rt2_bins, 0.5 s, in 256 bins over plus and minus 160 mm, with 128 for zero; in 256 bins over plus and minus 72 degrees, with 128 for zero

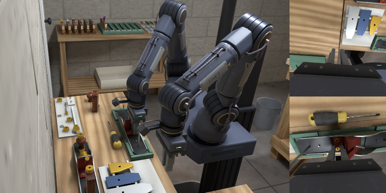R 340 29 897, 0 -3 -100, 1 -100 3, 16. L 353 407 1030, 0 0 -100, 0 -100 0, 17. Base. Camera 651 1018 1612, -29 -83 -47, -95 30 6

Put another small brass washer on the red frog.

0 125 128 127 128 128 128 224 128 128 128 128 128 128 216 128 128 128
